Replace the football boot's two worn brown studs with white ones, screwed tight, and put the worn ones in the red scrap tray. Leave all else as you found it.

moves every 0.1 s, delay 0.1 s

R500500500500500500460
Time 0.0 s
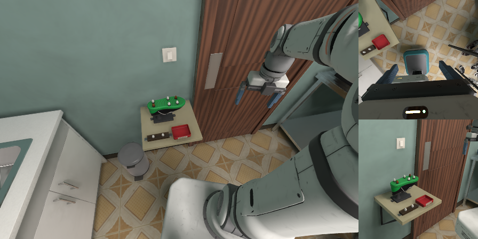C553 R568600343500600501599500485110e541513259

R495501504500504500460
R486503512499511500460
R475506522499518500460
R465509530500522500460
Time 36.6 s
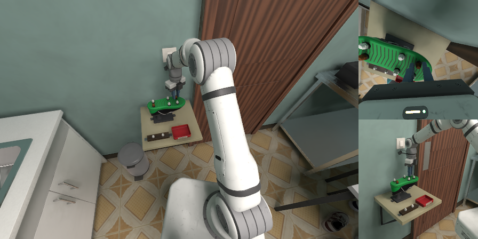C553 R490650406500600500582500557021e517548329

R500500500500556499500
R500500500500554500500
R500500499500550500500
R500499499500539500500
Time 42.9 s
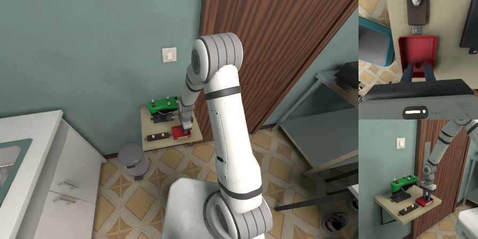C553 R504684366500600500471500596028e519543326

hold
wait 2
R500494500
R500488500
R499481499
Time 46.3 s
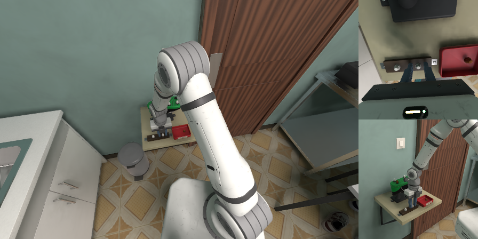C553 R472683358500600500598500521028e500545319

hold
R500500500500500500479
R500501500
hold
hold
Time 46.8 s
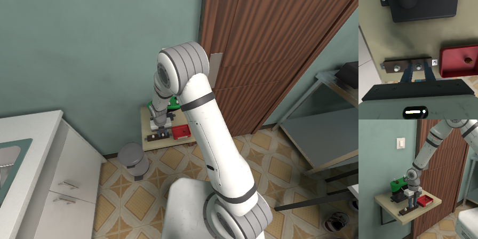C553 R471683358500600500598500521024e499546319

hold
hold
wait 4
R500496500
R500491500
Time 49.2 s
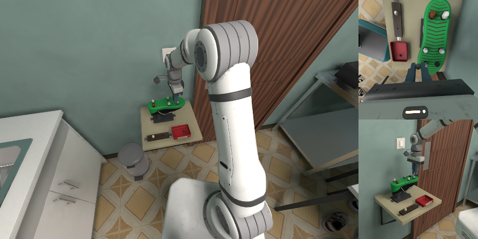C553 R491641391500600499458500591013e519536317

R499505532501467500500
R497511523500473501500
R498514512500484501500
R500515504
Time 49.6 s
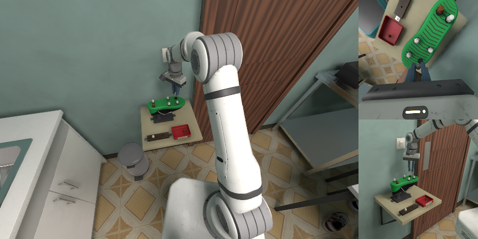C553 R491642405500600499420500560013e518544326

R500513499
R500510499
hold
R500501500
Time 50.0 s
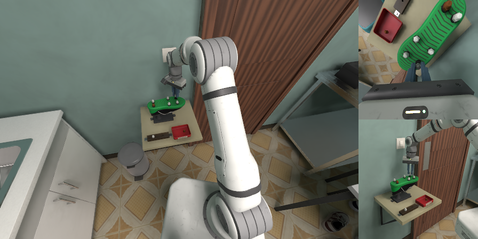C553 R490648406499600500417500556013e518547328

hold
hold
R500501500
R500503499
R500504499
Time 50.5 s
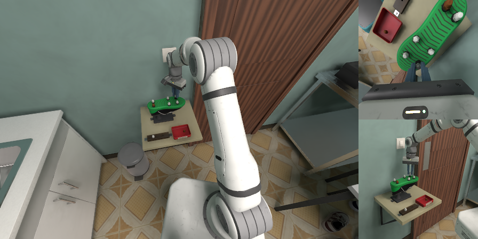C553 R490648406499600500417500556013e517547329

R500504500
R500504500
R500503500
hold
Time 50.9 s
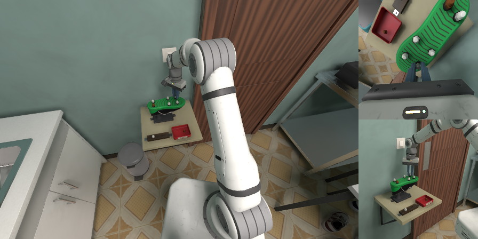C553 R490650406499600500417500556013e517548329

hold
R500501500500511499500
R500501500500525499500
R500501500500540500500
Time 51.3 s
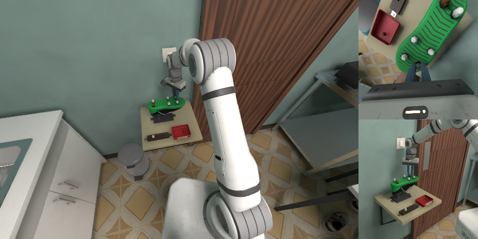C553 R490650406500600500424500565013e517548329

R500501500500550500500
R500501500500555499500
R500501500500557499500
R500501500500557499500
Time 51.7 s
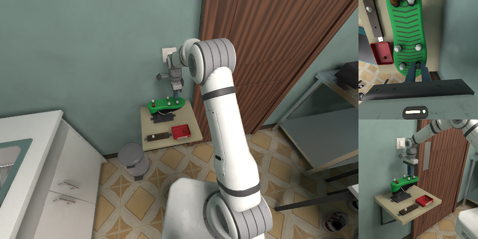C553 R490650406500600500486500599013e517548329

R500501500500557499500
R500501500499557499500
R501501500499557500500
R501501500500557500500
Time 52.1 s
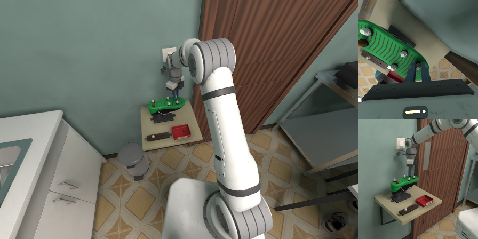C553 R490650406500600500564500577013e517548329

R500501499500557499500
R500501499500556499500
R500501499500556500500
R500501499500557500500
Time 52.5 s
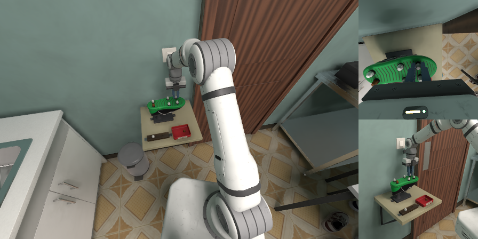C553 R490650406500600500600500504013e517548329

R500501499499557500500
R500501499500556500500
R500501499500556500500
R500501499499556500500
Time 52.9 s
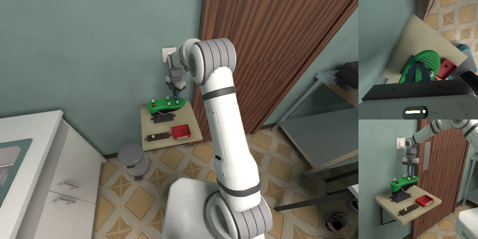C553 R491650406500600500570501429013e517548329

R500501499500557500500
R500501499500557499500
R500501499499555500500
R499501499500545500500
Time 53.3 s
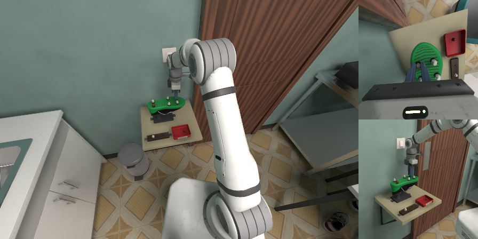C553 R491651406500600500495500400013e517548329

R499501499500533500510
R499501500500518500508
hold
hold
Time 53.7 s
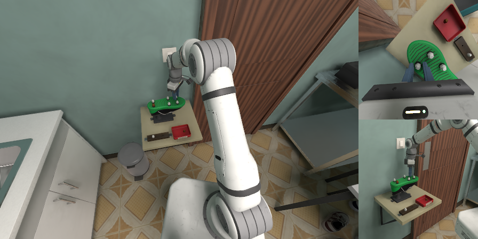C553 R491651406500600500456500410023e517548329

hold
hold
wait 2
R500499499500486500500
R500499499500471500500
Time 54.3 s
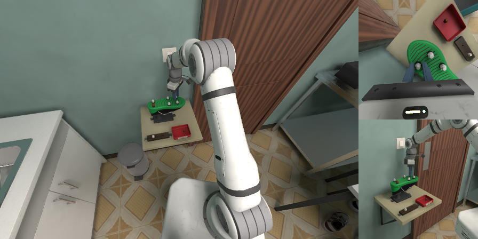C553 R490651406500600500458500409021e517548329

R500499500500457500500
R500500500500449500500
R500500500500445500500
R500499500500443500500
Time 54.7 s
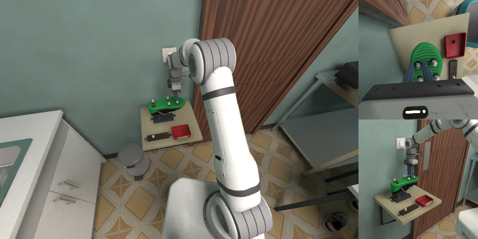C553 R490651406500600500522500402021e517548329

R500499500499443500500
R500499500499443500500
R500500500500444501500
R500499500500444501500
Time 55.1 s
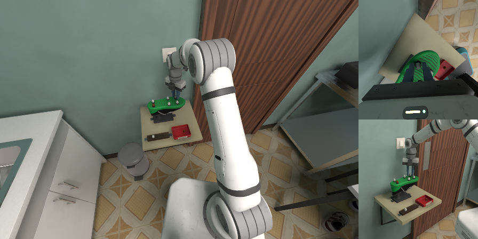C553 R490650406500600500587500451021e517548329

R500499500500443500500
R500500500500443500500
R500500500500443500500
R500500500500444500500
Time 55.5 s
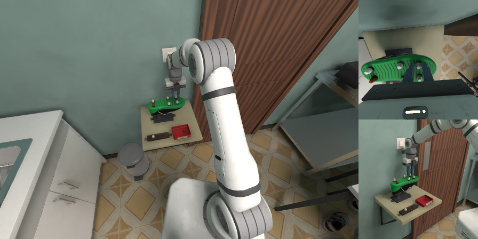C553 R490650406500600500595500531021e517548329

R500500500500444501500
R500500500500443501500
R500499500500443500500
R500499499500443500500
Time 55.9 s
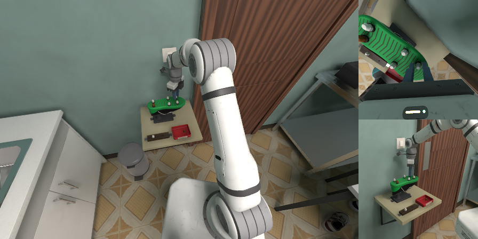C553 R490650406500600500540500591021e517548329

R500500499500443500500
R500500500500445500500
R500500500500453500500
R500500500500464501500
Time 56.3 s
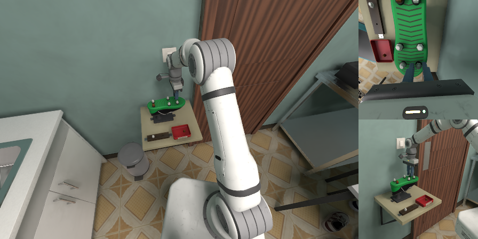C553 R490650406500600500461500592021e517548329

R500500500500480501500
R500499500500493500500
hold
hold
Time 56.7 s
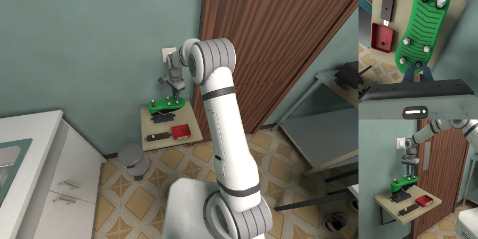C553 R490650406500600500439500579021e517548329

R500500500500500500486
hold
hold
hold
hold
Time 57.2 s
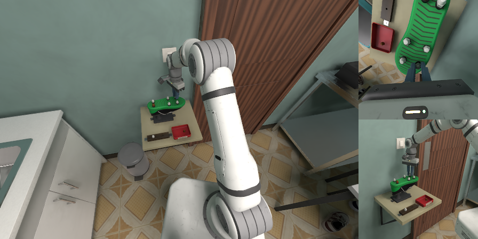C553 R490650406500600500439500579013e517548329

hold
R500500500500502500500
R500500500500514500500
R500500500500528500500
R500500500500542500500
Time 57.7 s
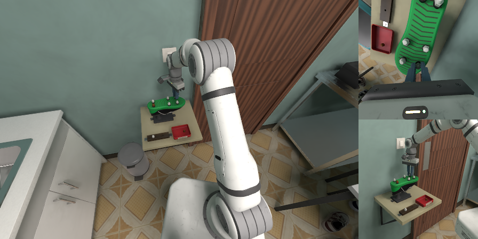C553 R490650406500600500446500584013e517548329

R500500499500551500500
R500500499500555499500
R500500499500556499500
R500500499500557499500
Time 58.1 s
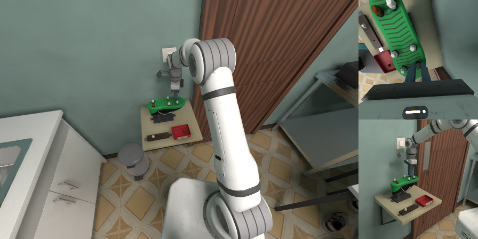C553 R490650406500600500513500599013e517548329

R500500499500557499500
R500500499500557500500
R500500499500557500500
R500500499499556499500
